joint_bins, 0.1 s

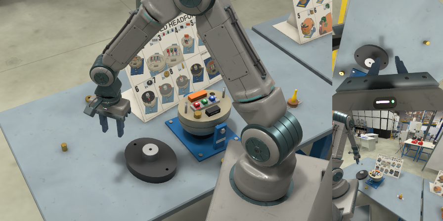R joints 25 33 20 114 -18 37 -78, 511 -75 166, -1 0 -100, 99 -11 -1, 42. Torso joints 599. Base. Camera 82 771 1079, 22 -71 -66, -95 -30 1

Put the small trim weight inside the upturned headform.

121 140 123 108 130 134 126 97 127 128 128 128
